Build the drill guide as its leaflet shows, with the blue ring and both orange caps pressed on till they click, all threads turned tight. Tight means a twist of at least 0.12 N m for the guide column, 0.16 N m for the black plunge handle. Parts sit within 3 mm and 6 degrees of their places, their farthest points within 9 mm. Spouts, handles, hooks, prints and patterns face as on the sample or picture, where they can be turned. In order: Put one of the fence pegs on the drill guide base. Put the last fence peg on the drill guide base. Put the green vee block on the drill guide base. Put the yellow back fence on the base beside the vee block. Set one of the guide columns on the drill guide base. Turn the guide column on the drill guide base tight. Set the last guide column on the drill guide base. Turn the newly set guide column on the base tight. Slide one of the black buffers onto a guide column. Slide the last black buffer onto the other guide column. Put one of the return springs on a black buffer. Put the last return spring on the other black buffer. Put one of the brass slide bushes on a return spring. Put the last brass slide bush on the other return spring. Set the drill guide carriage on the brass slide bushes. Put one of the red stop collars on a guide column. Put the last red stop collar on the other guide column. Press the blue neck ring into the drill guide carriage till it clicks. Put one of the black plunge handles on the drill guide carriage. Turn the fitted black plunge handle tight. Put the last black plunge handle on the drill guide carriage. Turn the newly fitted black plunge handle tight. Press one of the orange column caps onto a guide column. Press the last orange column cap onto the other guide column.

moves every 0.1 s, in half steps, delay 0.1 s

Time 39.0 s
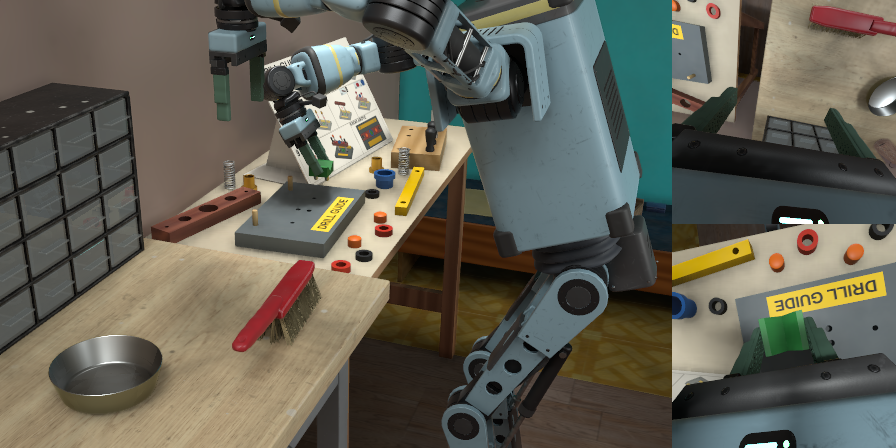C524 R494675710548586486472500404049e535615751 L465602588500600500466500406110e526552543

R457540434
R470546456500502500500
R487532479
hold
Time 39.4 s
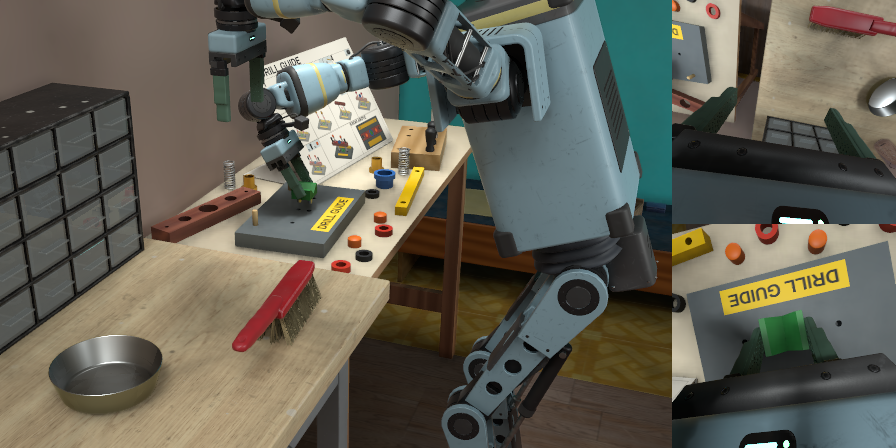C524 R487682699549586485471500404049e531618736 L465602588501600500466500406110e526552542

hold
hold
hold
hold
R498508501500500500490
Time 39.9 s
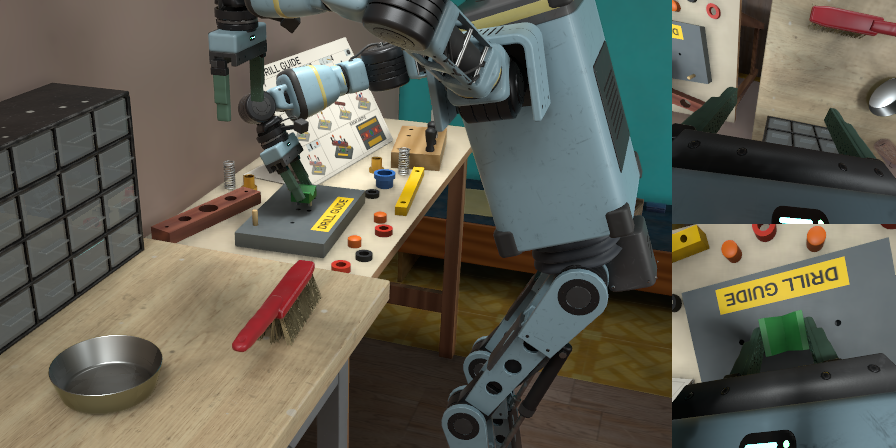C524 R487683699548586486471500404049e531618734 L465602588500600500466500406110e526552542

R498514501498500501500
R499516498
R498512501
R500514500
